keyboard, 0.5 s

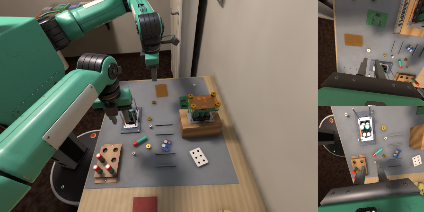R -160 414 308, 0 100 0, 100 0 8, 33. L -46 406 530, 0 100 0, 1 0 -100, 23. Base. Camera 592, -5 75 66, 100 7 0

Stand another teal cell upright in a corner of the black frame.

R> d40 f94 w10 e47
